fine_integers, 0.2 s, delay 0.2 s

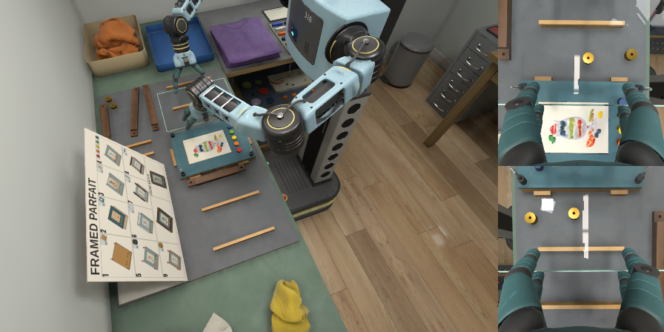R 468 -206 875, 0 36 -93, 100 0 0, 112, tips 19 -66 131, 19 66 131, -19 66 131, -19 -66 131. L 468 -14 874, 0 -38 -93, -100 -1 0, 112, tips 19 66 131, 19 -67 131, -19 -66 131, -19 66 131. Base. Camera 541 702 1636, -18 -51 -84, -94 34 -1
46816,-20606,87464,-20158,-20232,-3714,11170,1880,-6577,13118,1857,6605,13093,-1857,6582,13131,-1857,-6631,13114,46759,-1393,87442,20144,-20048,3998,11170,1859,6613,13090,1857,-6656,13142,-1857,-6610,13144,-1857,6634,13130,0,0,0

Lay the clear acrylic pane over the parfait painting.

46750,-7166,87212,-20089,-20164,-3820,11162,1877,-6545,13099,1857,6640,13141,-1857,6546,13177,-1857,-6584,13119,46767,11566,87181,20078,-20111,3838,11170,1859,6609,13093,1857,-6592,13120,-1857,-6592,13120,-1857,6491,13149,-2,-7,1
